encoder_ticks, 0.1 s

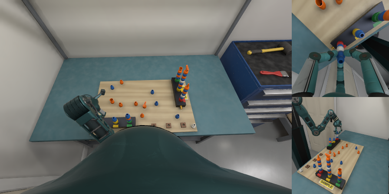R joints -46 15 129 -16 -106 -165, 357 240 143, -1 0 -100, -94 -34 1, 18, tips 0 -17 151, 16 9 151, -15 8 151. Torso joints 720. Base. Camera 97 -4 749, 51 -3 -86, -5 -100 0
1530,2214,3520,1861,837,176,18,0,-17,151,16,9,151,-15,8,151,720,0,0,2048

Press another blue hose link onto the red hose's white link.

1528,2194,3510,1859,870,184,20,0,11,133,-18,-11,123,19,-12,123,720,0,0,2048
